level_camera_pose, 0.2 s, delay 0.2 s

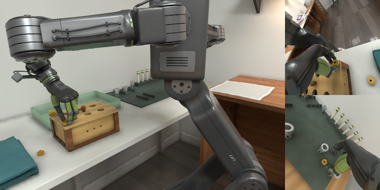R 260 352 1481, 0 100 0, -91 0 42, 35, tips 15 22 124, 24 72 125, 6 72 125, -10 40 66, -21 40 59. L -282 306 681, 1 100 1, -90 1 43, 14, tips 15 -33 124, 24 -66 126, 6 -59 124, -10 -43 56, -22 -42 51. Base. Camera 1192, -1 31 95, 100 3 0
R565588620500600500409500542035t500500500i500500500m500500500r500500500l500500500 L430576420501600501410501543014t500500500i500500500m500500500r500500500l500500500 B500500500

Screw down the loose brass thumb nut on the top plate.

L429576420501600501406501535015t500501500i500499500m500499500r499501500
